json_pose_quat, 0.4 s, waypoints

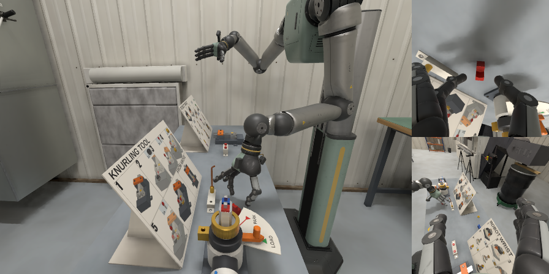R 506 -120 505, 42 83 -37, 91 -37 21, 126, tips 0 -75 145, 23 74 147, 0 74 147, -23 74 147. L 362 453 69, 19 18 -97, -68 73 0, 52, tips 0 36 145, 23 -100 132, 0 -33 146, -23 -102 129. Base. Camera 405 993 475, 11 -93 -35, -99 -11 -3
{"right": {"position": [0.506, -0.120, 0.505], "rotation": [0.237, -0.652, -0.510, -0.508], "gripper": 0.126, "thumb": [0.000, -0.075, 0.145], "index": [0.023, 0.074, 0.147], "middle": [0.000, 0.074, 0.147], "ring": [-0.023, 0.074, 0.147]}, "left": {"position": [0.362, 0.453, 0.069], "rotation": [0.120, -0.363, 0.923, 0.048], "gripper": 0.052, "thumb": [0.000, 0.036, 0.145], "index": [0.023, -0.100, 0.132], "middle": [0.000, -0.033, 0.146], "ring": [-0.023, -0.102, 0.129]}, "base": [0.000, 0.000, 0.000]}

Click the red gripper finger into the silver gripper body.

{"right": {"rotation": [0.236, -0.652, -0.510, -0.508]}, "left": {"position": [0.369, 0.462, 0.032], "rotation": [0.119, -0.350, 0.928, 0.038], "gripper": 0.037, "thumb": [0.000, 0.028, 0.145], "index": [0.023, -0.103, 0.129], "middle": [0.000, -0.026, 0.146], "ring": [-0.023, -0.102, 0.130]}}
